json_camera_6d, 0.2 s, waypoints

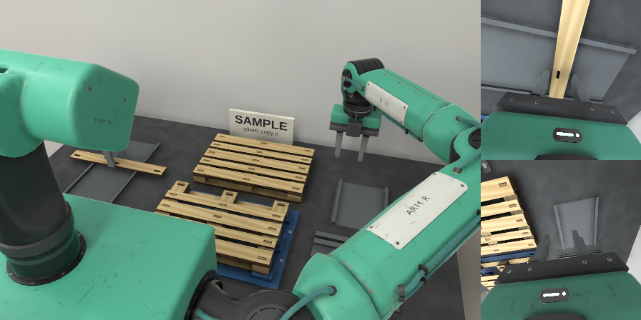R 270 -17 1017, 1 80 60, 95 17 -25, 45. L -358 -8 1182, 2 80 60, 30 -58 76, 45. Base. Camera 731, -1 -80 -60
{"right": {"position": [0.270, -0.017, 1.017], "rotation": [0.300, -0.574, 0.762, 0.954, 0.170, -0.247], "gripper": 0.045}, "left": {"position": [-0.358, -0.008, 1.182], "rotation": [-0.954, -0.168, 0.247, 0.298, -0.579, 0.759], "gripper": 0.045}, "base": [0.000, 0.000, 0.000]}

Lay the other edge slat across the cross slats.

{"right": {"position": [0.270, -0.017, 1.017], "rotation": [0.300, -0.574, 0.762, 0.954, 0.170, -0.247], "gripper": 0.045}, "left": {"position": [-0.357, -0.002, 1.187], "rotation": [-0.954, -0.168, 0.248, 0.299, -0.579, 0.759], "gripper": 0.005}, "base": [0.000, 0.000, 0.000]}
